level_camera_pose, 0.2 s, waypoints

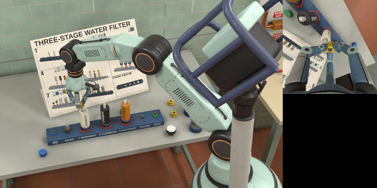R -248 1074 1188, 0 100 -1, -83 0 -55, 16, tips 0 -15 146, 15 8 146, -14 8 146. Base. Camera 1266, 0 65 76, 100 -1 0
R438768547500600499417500445016t500500500i500500500m500500500 B500500500

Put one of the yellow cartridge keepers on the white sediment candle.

R441770550500600500417500445001t500511494i484491491m515492492
